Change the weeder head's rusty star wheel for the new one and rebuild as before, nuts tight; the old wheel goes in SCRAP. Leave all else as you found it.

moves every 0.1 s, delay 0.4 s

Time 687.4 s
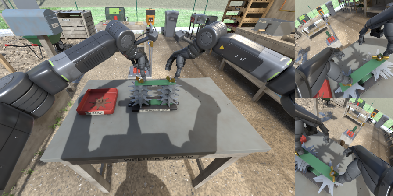C541 R529568375475597495477500597081t516499624i524595626m506594625r490540566l479540559e597541296 L496568373526597497487500401081t515501625i523405626m506405625r490460566l478461559e423544301 E497534

R486500501 L483500508
R489499504t503500500 L488500511t497500499
R492499505 L493499511t498498500
R492499506t505504501 L498499509t498497500
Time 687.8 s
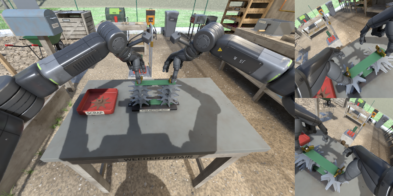C541 R524568372475597495477500597081t516498625i524595626m506594625r490540566l479540559e597541297 L491568370526597497487500401083t515503624i523405626m506405625r490460566l478461559e416545300 E497534

R493499507t507507501 L500499508t498495501
R492499507t507510502 L501499508t498493501
R492499508t508512502 L502499509t499492501
R492499509t509514502 L503499510t500489501
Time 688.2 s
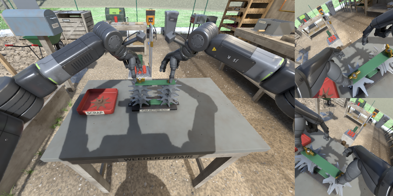C541 R521568373475597494477500597088t512492623i524595626m506594625r490540566l479540559e594541299 L487569375525597497487500401086t514507623i523405626m506405625r490460566l478461559e416546300 E497534

R493499510t510517502 L503499510t501487502
Rt511519502 L503499511t503485502
R494499509t512521502 L503499512t504483502
Rt512523502 Lt506481502
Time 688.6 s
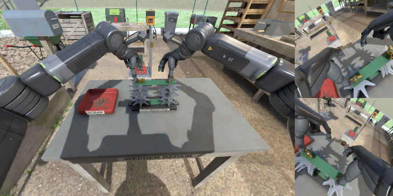C541 R520569376475597494477500597090t511489622i524595626m506594625r490540566l479540559e591541301 L488569378525597496487500401089t512509623i523405626m506405625r490460566l478461559e418546302 E497534

Rt513524502 L502500509t507479502
Rt513525502 Lt509477502
Rt514526501 Lt509475502
Rt514527501 Lt510473502
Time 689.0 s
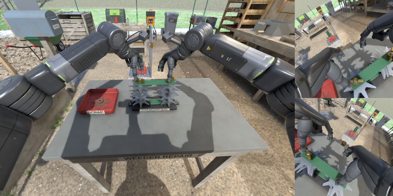C541 R519569377476597494476500597090t511490623i524595626m506594625r490540566l479540559e590541303 L489569380525597496486500401091t509511622i523405626m506405625r490460566l478461559e421546303 E497534

Rt514528501 Lt511472501
Rt515528501 Lt511472501
R494499510t515529500 Lt512471501
Rt515530500 Lt512470500
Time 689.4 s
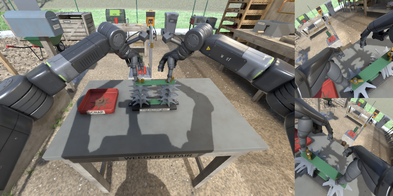C541 R520569377476597494476500597089t512491623i524595626m506594625r490540566l479540559e590541303 L488569380525597496486500401090t510510623i523405626m506405625r490460566l478461559e421546304 E497534

R494499509t515531500 L502500509t513469500
R496499506t515531500 L501500506
R498499503t516531500 L499500503t513469500e494495498
R500499501t516531499 L498500501t513470500
R500499499 L498499498t512471499
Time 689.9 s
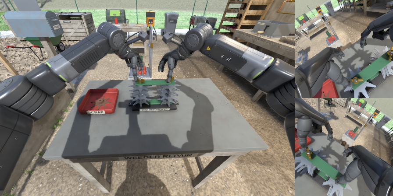C541 R520569378476597494476500597088t513492623i524595626m506594625r490540566l479540559e590542304 L488569380525597496486500401089t511509623i523405626m506405625r490460566l478461559e421547304 E497534

R500498497t513528499 L498499497t510472499
R500496496 L498496495
R500487496t510523500 L498484495t507477500
R501475496t509519500 L497471492500498500500t506480500
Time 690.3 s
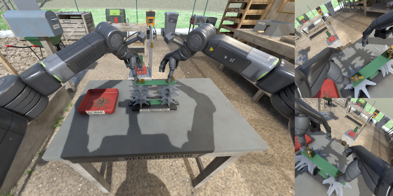C541 R521569375476597494476500597082t517498624i524595626m506594625r490540566l479540559e593541301 L487569378525597496486500401083t516503624i523405626m506405625r490460566l478461559e419546302 E497534

R507462490501503500500t508516500 L490459482501496501500t505484500
R518460483500504499500t503509500 L479460469500495502500t498502501
R531467475500505498500t492485500 L469466458500494503500t493518500
R539475472500506497500t489480500 L464472454500493503500t492519500e464485479
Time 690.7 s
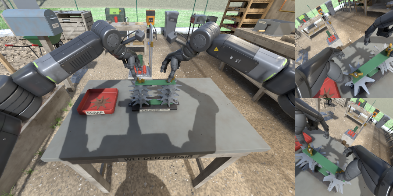C541 R522567371476597494477500597074t520506625i524595626m506594625r490540566l479540559e596541298 L486566374525597496486500401074t519494625i523405626m506405625r490460566l478461559e415545300 E497534

R544481471500507497500t491483499 L462477454500492504500t495513499e464487477
R543482472500506497500e528493473 L463479457500492504500e468488477
R543482474500506497500 L469483464499494503500t499503499e475490480
R540482475500506496500 L477486472499496503500e483492485
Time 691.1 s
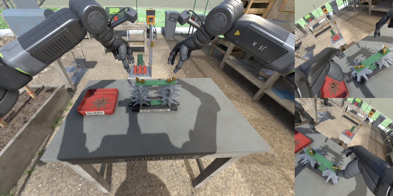C541 R531553364476597496482500598068t522511625i524595626m506594625r490540566l479540559e601535293 L477552362523597499494500400072t519492625i523405626m506405625r490460566l478461559e409538295 E497534

R533487479500505497500 L487493484499498502500
R523490484500503498500
R512494492
R504497497
